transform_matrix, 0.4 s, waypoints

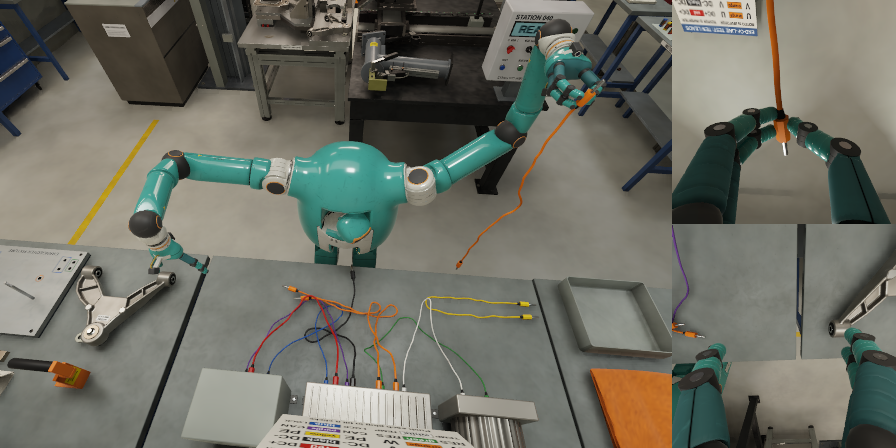R 346 -501 1076, -1 -1 -100, 1 -100 1, 126, tips 0 -75 146, 12 74 147, -12 74 147. L 157 476 1591, 100 -1 -8, 1 100 0, 9, tips 0 11 145, 12 -15 146, -12 -15 147. Base. Camera 799 26 1972, -59 -5 -80, -8 100 0
right matrix: 1.000 0.010 -0.009 0.346 0.010 -1.000 -0.007 -0.501 -0.009 0.007 -1.000 1.076; gripper: 0.126; thumb: 0.000 -0.075 0.146; index: 0.012 0.074 0.147; middle: -0.012 0.074 0.147
left matrix: -0.084 0.012 0.996 0.157 -0.002 1.000 -0.012 0.476 -0.997 -0.003 -0.084 1.591; gripper: 0.009; thumb: 0.000 0.011 0.145; index: 0.012 -0.015 0.146; middle: -0.012 -0.015 0.147
base: 0.000 0.000 0.000

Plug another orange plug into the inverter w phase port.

right matrix: 1.000 0.010 -0.009 0.346 0.010 -1.000 -0.006 -0.501 -0.009 0.006 -1.000 1.076
left matrix: -0.075 0.008 0.997 0.157 -0.009 1.000 -0.008 0.477 -0.997 -0.010 -0.075 1.642; gripper: 0.000; thumb: 0.000 -0.010 0.133; index: 0.012 0.002 0.139; middle: -0.012 0.005 0.139
